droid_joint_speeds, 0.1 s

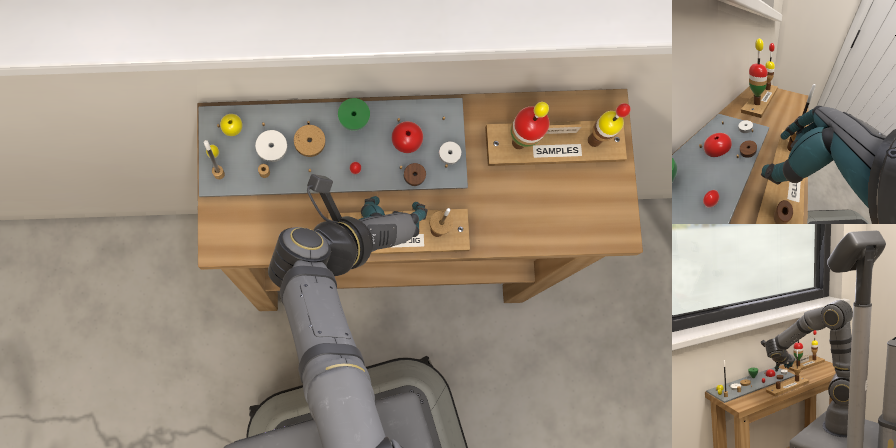R joints -17 1 -16 129 119 -58 -15, 421 -137 86, 51 -24 -83, -40 -91 2, 29, tips 12 11 104, 12 68 105, 5 36 62. Torso joints 443. Camera 187 6 1318, 18 -5 -98, -27 -96 -1

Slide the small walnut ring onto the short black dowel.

[0.30, 0.33, -0.19, -0.19, -0.09, 0.79, -0.60, 0.64, 0.000, 0.000, 0.000, 0.000, 0.000, 0.000, 0.000, 0.000, 0.000, 0.000]
